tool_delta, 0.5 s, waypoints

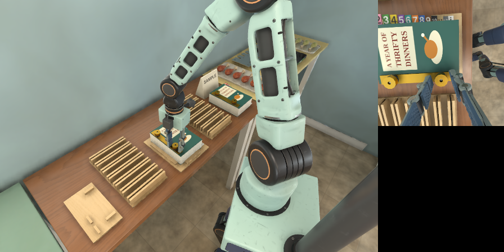R -39 655 577, 0 100 1, 86 1 -52, 40. Base. Camera 744, 2 69 72, 100 -2 0

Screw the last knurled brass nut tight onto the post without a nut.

R500502500500500376500 B500500500
